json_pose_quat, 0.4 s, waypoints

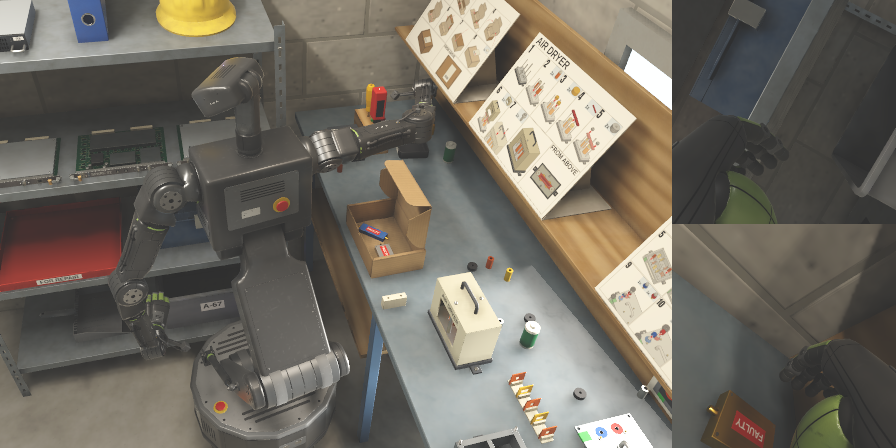R 410 -811 905, 9 -34 -94, 87 -43 24, 72, tips 15 3 124, 21 90 125, 4 90 125, -13 90 122, -27 92 108. L 227 289 464, 73 6 -68, -61 50 -62, 65, tips 15 -7 124, 21 -87 125, 4 -87 125, -13 -87 122, -27 -89 109. Base. Camera -1234 395 2121, 66 -34 -67, -43 -90 4
{"right": {"position": [0.410, -0.811, 0.905], "rotation": [0.173, 0.845, 0.504, -0.051], "gripper": 0.072, "thumb": [0.015, 0.003, 0.124], "index": [0.021, 0.090, 0.125], "middle": [0.004, 0.090, 0.125], "ring": [-0.013, 0.090, 0.122], "little": [-0.027, 0.092, 0.108]}, "left": {"position": [0.227, 0.289, 0.464], "rotation": [0.362, -0.467, 0.787, -0.176], "gripper": 0.065, "thumb": [0.015, -0.007, 0.124], "index": [0.021, -0.087, 0.125], "middle": [0.004, -0.087, 0.125], "ring": [-0.013, -0.087, 0.122], "little": [-0.027, -0.089, 0.109]}, "base": [0.000, 0.000, 0.000]}

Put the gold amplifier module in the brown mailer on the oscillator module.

{"right": {"position": [0.405, -0.805, 0.904], "rotation": [0.159, 0.833, 0.527, -0.059], "index": [0.021, 0.091, 0.125], "middle": [0.004, 0.091, 0.125]}, "left": {"position": [0.227, 0.289, 0.463], "thumb": [0.015, -0.006, 0.124], "index": [0.021, -0.086, 0.125], "middle": [0.004, -0.086, 0.125]}}
